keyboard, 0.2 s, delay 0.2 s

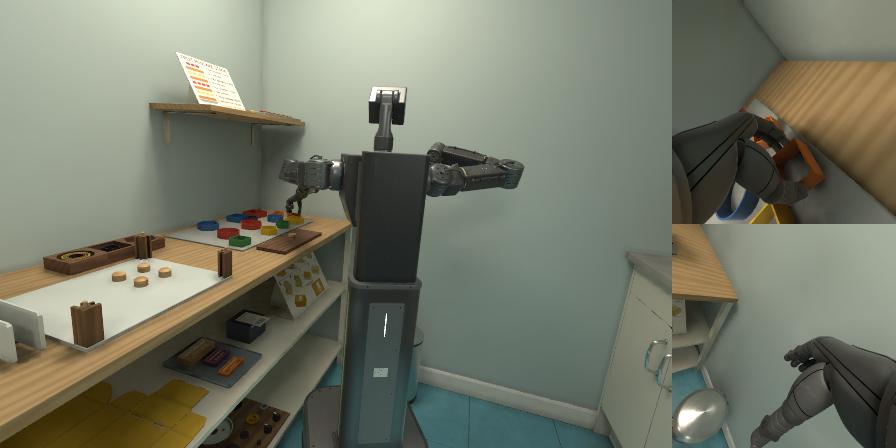R 400 180 1623, 0 100 0, -13 0 99, 81, tips 13 -10 103, 18 89 104, 3 90 105, -11 90 102, -24 88 86. L -198 366 1854, -1 100 0, 82 1 -57, 45, tips 13 -9 105, 20 -67 105, 6 -68 105, -8 -34 53, -18 -33 48. Base. Camera 406, 1 22 98, 100 -6 0

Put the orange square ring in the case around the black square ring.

L> r21 x15 middle -1 -1 1 little 0 0 -2
